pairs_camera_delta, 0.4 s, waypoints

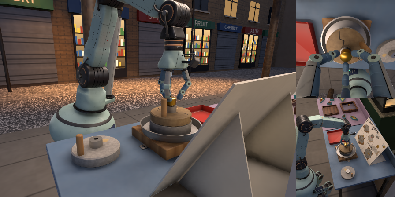R 79 -8 612, 0 97 25, -99 3 -11, 35, tips 0 -26 147, 22 13 147, -22 13 147. Base. Camera 1118, 1 -97 -24

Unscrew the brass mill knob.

position x=+0 y=+7 z=+2 rotation rx=-0.2 ry=+26.7 rz=+6.7 thumb thumb_x=+0 thumb_y=+0 thumb_z=+0 index index_x=+0 index_y=+0 index_z=+0 middle middle_x=+0 middle_y=+0 middle_z=+0 | base forward=+0 left=+0 turn_left=+0.0
